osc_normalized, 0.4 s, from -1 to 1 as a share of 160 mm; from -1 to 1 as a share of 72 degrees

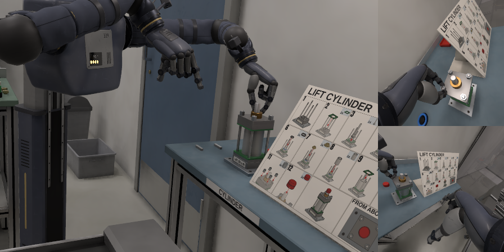R 468 -108 254, 1 26 -97, 100 -5 0, 72, tips 15 -12 123, 15 106 124, 6 44 74, -10 40 66, -21 39 60. L 594 150 168, 4 -21 -98, -98 -19 0, 1, tips 15 -35 124, 17 -58 125, 7 -44 65, -9 -40 58, -21 -40 52. Base. Camera 985 -1028 427, -45 86 -26, 87 48 9

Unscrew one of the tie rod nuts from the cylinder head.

[0.000, 0.000, 0.000, 0.000, 0.000, 0.000, -0.49, 0.000, 0.000, 0.000, 0.000, 0.000, 0.000, 0.000, 0.000, 0.000, 0.000, 0.000, 0.000, 0.000, 0.000, 0.000, -0.003, 0.002, 0.000, -0.001, -0.002, 0.140, 0.99, 0.000, 0.000, 0.000, 0.000, 0.000, 0.000, 0.000, -0.006, -0.011, -0.006, -0.001, -0.003, -0.001, -0.002, -0.008, 0.000, 0.000, 0.000]
